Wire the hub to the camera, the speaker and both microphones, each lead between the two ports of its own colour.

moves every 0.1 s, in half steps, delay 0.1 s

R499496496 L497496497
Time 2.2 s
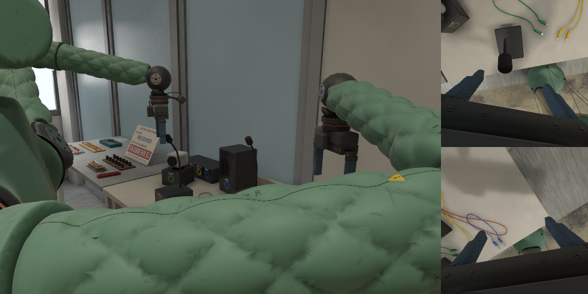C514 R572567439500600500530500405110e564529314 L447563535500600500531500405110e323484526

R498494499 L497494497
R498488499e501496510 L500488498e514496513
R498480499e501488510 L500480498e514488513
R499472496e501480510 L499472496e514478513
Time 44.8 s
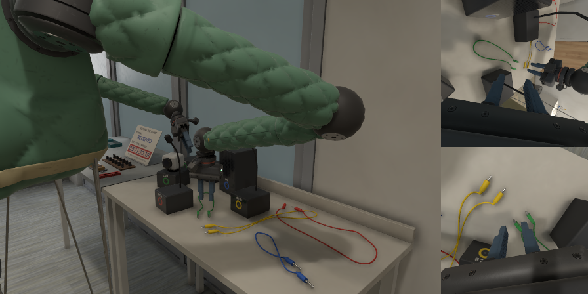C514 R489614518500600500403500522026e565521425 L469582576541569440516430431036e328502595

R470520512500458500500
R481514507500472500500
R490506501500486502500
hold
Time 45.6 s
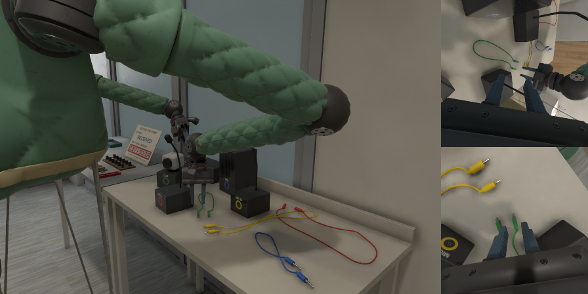C514 R482619522499600500401499488026e561521433 L469582576541569440516430431036e328503595

R501536496500500498500
R500544494
R501544496
R499538496
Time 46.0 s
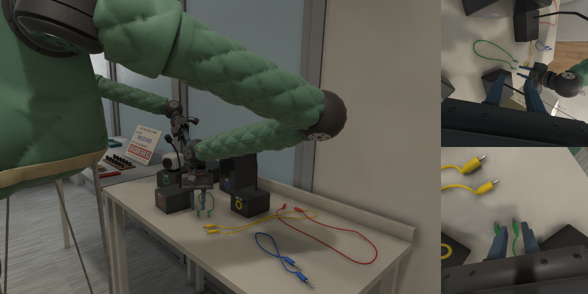C514 R482626521500600500401500489026e560525433 L469582576541569440516430431036e328503595

R499526496
R500514498
R500504498
R500500498
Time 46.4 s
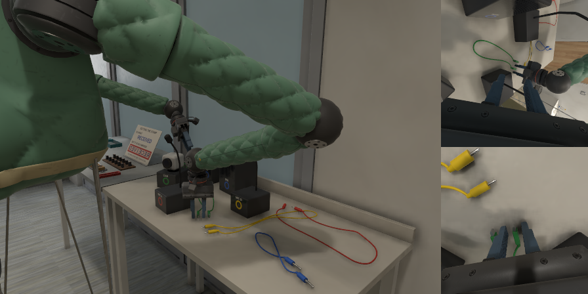C514 R482633521500600500401500489026e558529433 L469582576541569440516430431036e328503595

R500498498502502500474
hold
R500496498500500500500
hold
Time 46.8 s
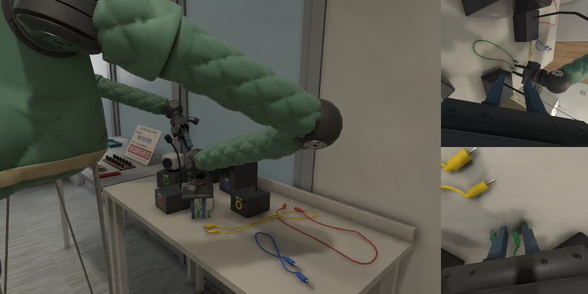C514 R482633521500600500401500489012e558529433 L469582576541569440516430431036e328503595

hold
R501498496
hold
hold
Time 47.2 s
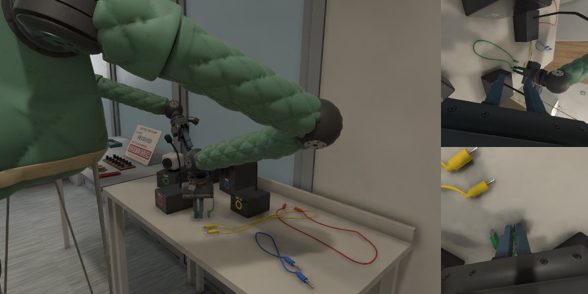C514 R482633521500600500401500489008e558529433 L469582576541569440516430431036e328503595

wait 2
R501470496500496498500e503480512 L506518476
R504442493501490496500e511460512 L514540451
R513436486503474489500e518446512 L521558429
R522444480505458480500 L524566422
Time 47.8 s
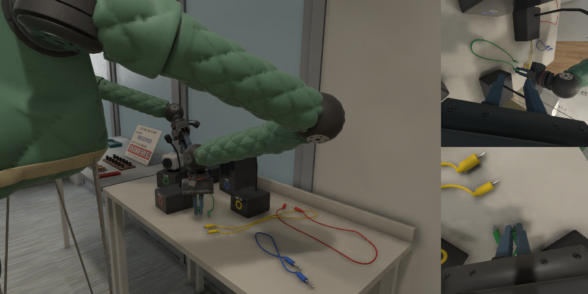C514 R482627521502600501401502486008e560524433 L471587572541569440516430431036e330505595

R522454490507450478500 L520556433500500500500
R520464507509446477500 L513538453
R515472525511446477500 L504518476
R512474538513448478500e495454536
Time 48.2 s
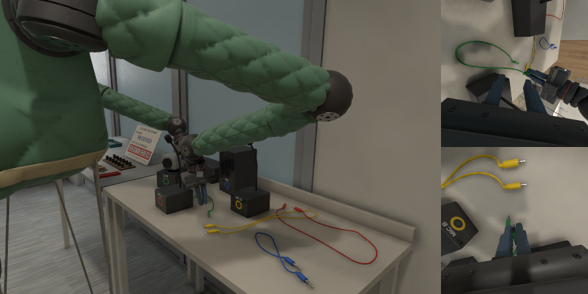C514 R487617520517598511417520449008e563509439 L475600558541569440516429431036e336512595

R511474545518448481500e496452532
R509474545519448485500 L501496496
R508472548521446484500
R506472550521446486500 L501496496
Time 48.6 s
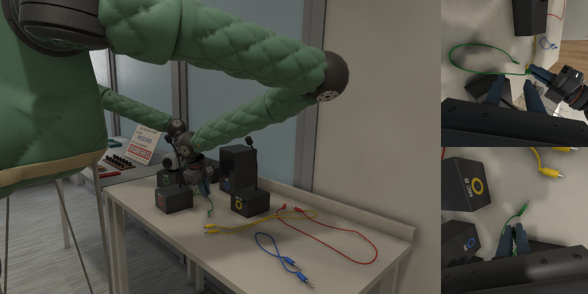C514 R489613529522593529442536427008e563501443 L475600557541568440516429431036e336512595

R501476551522448490500
R497478552523448492500e503476503
R489484554526446496500e502490500
R481488554526448497500e508530475
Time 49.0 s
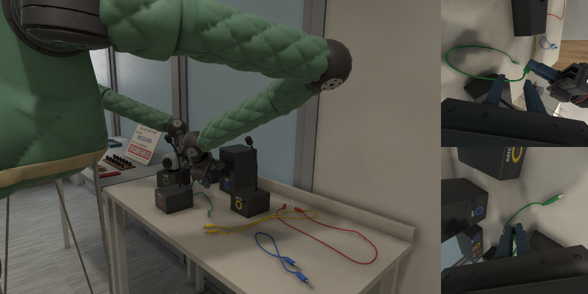C514 R490608541514585551478553418008e564495443 L476600557541569440516430431036e336512595

R476494545525450500500e508570457
R471498534521454501500e505576455
R476500520517466502500e499566465
R480502511513476503500e496552476
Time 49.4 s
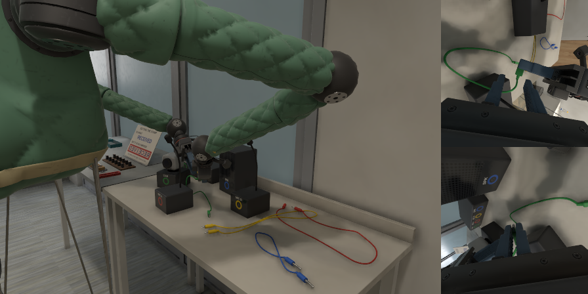C514 R485607552492575566509566426008e566505436 L475600557541569440516430431036e336512595

R489500505507488502500e496528491
hold
hold
hold
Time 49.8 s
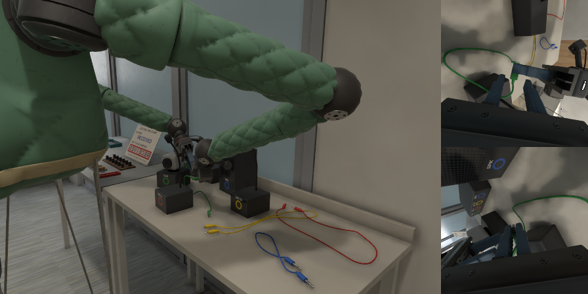C514 R482607554484571569517571431008e566512431 L475600557541569440516430431036e336512595

hold
hold
hold
R501496496
hold
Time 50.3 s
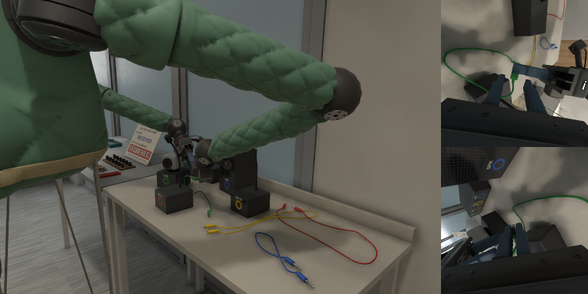C514 R482607554484571569516571431008e566512431 L476600557541569440516430431036e336512595

hold
hold
R499498496 L506512482
L510526466500502498500
L509530463
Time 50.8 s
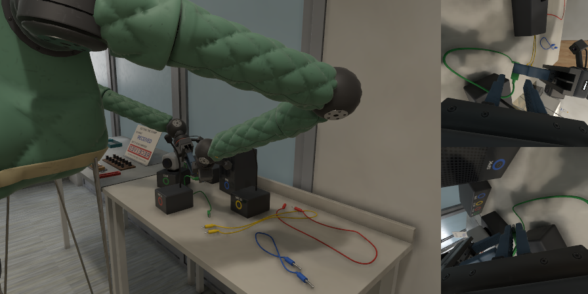C514 R482607554484571569516571431008e566511431 L476601556541569440516430431036e337513595

L505522472e525518500
L503512481
hold
L499498496
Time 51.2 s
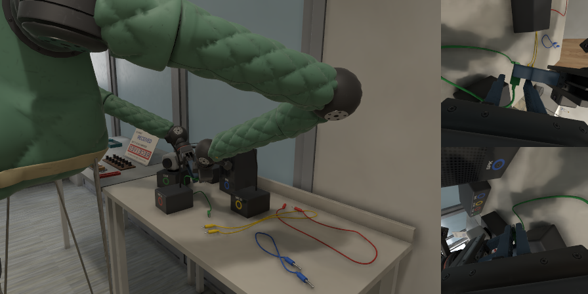C514 R482607554484571569516571431008e566512431 L478607550541568439515429431036e340516594

L500498498500500500464
hold
hold
hold
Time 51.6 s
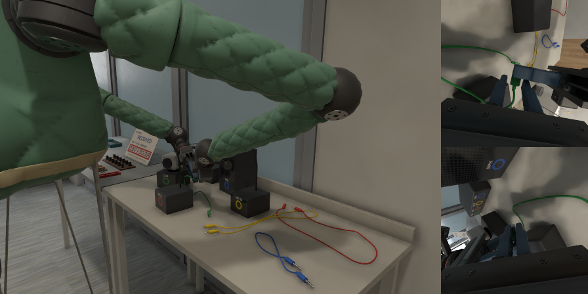C514 R482607554484571569516571431008e566512431 L478607550541568439515429431018e340516594

hold
hold
R499496496500500500518
hold
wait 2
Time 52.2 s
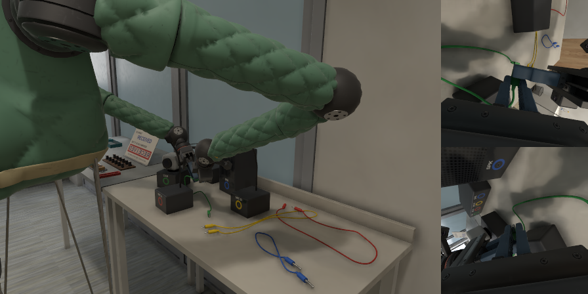C514 R482607554484571569516571431016e566512431 L478607550541568439515429431016e340517594

hold
hold
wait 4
L498486509506494500500
L497470530515484502500
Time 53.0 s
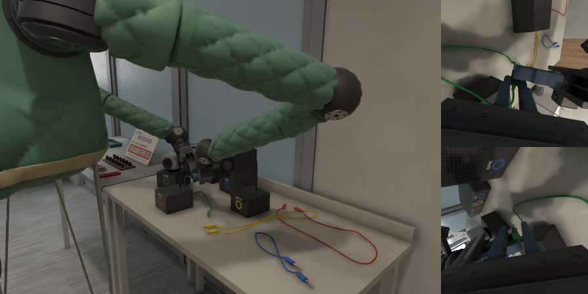C514 R482607554484571569516571431026e566512431 L478607551541568439515429431016e340516594

L494448551522474507500
L487426569530464511500
L477398582536456513500
L466390562535456516500
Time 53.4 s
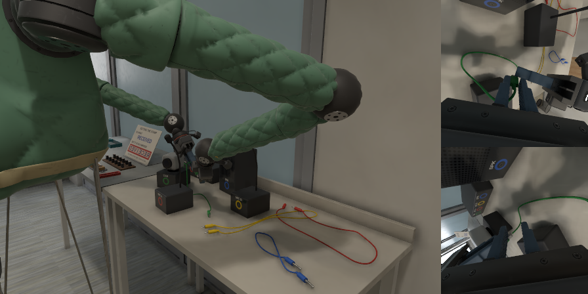C514 R482607554484570569516571432026e566512431 L476596562546580462535444425016e336506596

R500486485e502494500 L457392542532458521500
R505466472498498500500e512500472 L450398531530460521500
R505458478492492502494e513480484 L453404524526462522500
R494466510484482504500e499438544 L464422513520468522500
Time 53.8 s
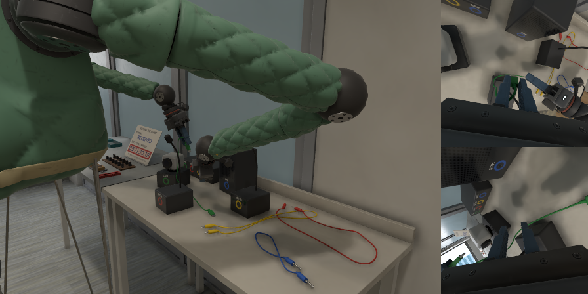C514 R483603550483571568517570430026e568512426 L466573572540591496564469430016e324492596

R485472537478476503500e484404591 L470432512516472521500
R481476546476476504492e472382610 L471446509513476517500
R478474545478476503500e459378616 L468470504510480514500
R477474539480480503500e455398600 L467496500509484512500
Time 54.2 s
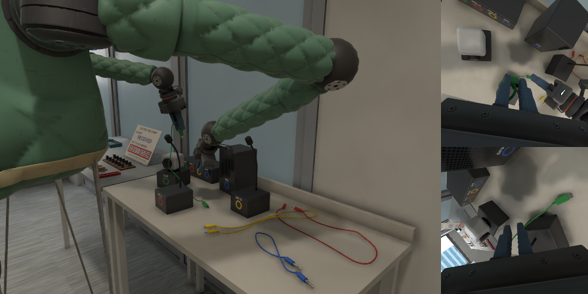C514 R480598558471580552527560424012e566495440 L459560574527595513580485442016e323486596

R476472535480482503500e456446579 L468504496509486512500
R471474538480480503496e461498559 L466518496507488513500
R457472558478478503500e452538564 L459550508504490509500e493512496
R441474577476478504494e433558579 L449586517503492505500e475520490
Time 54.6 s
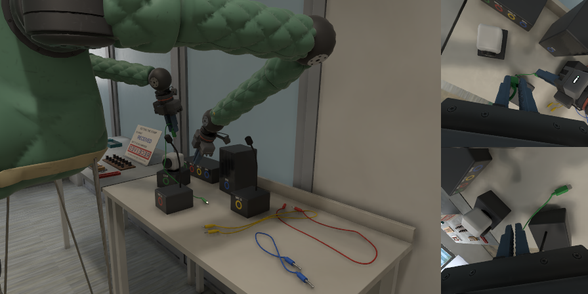C514 R474593568463586535538548421005e558481456 L452564575517596520586496450016e324486596

R432476583478482503500e419554589 L444596524503496503500e472518488
R427480587482484502500e410550591 L442602525501496504500
R429482586486488502500e403544589 L446598524
R434484583488490501500e394540587 L450594521502498501500
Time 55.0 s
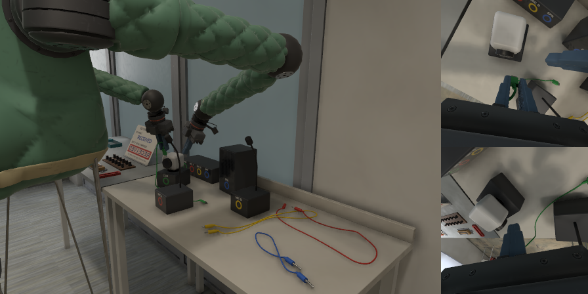C514 R460588587457589516548537420000e542490473 L440586581513597522588499453016e317490593

R436486580490490501500 L450592521
R445492570492492500500 L457580519
R457494552494494500500 L467564515500498502500
R475496533 L479538507
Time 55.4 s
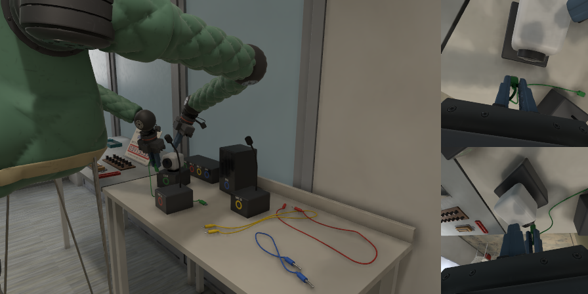C514 R446587605456589505553531421000e521495489 L430606586512597523589500454016e313494591

R489496515500500498500 L492516500
R496498501500500500500 L499502496
hold
hold
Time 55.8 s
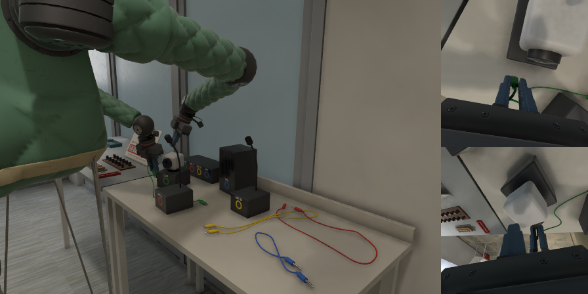C514 R444587608456590503554530421000e514497493 L428610587512597523589500455016e312495591

L504514501513500493500
L507534504526500487500
L511546501533500483500
L510546499534500481500
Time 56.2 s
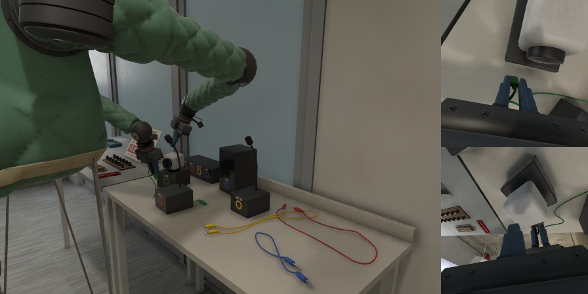C514 R444587608456590504554530421000e514497493 L429615588517592534589500455016e313498590

L507540494527502485500e523538500
L502530491518500491500e519526503
L497520488509500496500
L495516487
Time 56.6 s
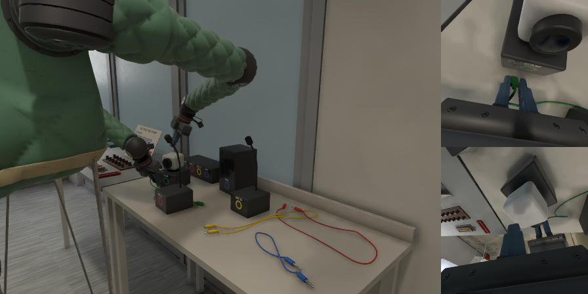C514 R444587608456590504554530421000e514497493 L430623587525583550589500455016e317506590

L492512485498500500500
L492510485495500503500
L494508485493500504500
L492512484491500504509
